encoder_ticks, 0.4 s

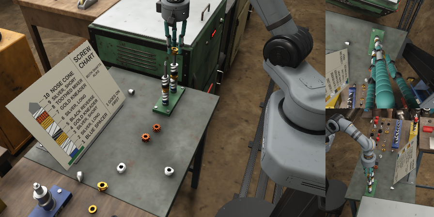R joints 58 -34 36 85 -19 70 -3, 522 -298 244, -1 0 -100, -64 -77 0, 31. Torso joints 819. Base. Camera 265 612 841, 23 -67 -70, -95 -32 -1
2704,1661,2456,3016,1827,2843,2016,31,819,0,0,2048

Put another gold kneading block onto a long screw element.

2714,1648,2495,3053,1858,2748,2049,26,819,0,0,2048
